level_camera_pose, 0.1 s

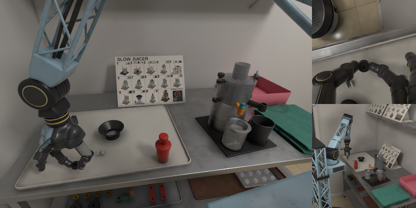R -270 445 353, 0 100 0, -99 0 14, 19, tips 0 -22 175, 30 100 174, 0 20 177, -30 98 175. Camera 500, 1 51 86, 100 -1 0
R433611338500600500401500514019t500500500i500500500m500500500r500500500

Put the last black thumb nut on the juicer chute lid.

R443604343500600499401500515004t500525489i500497501m500464482r500497502
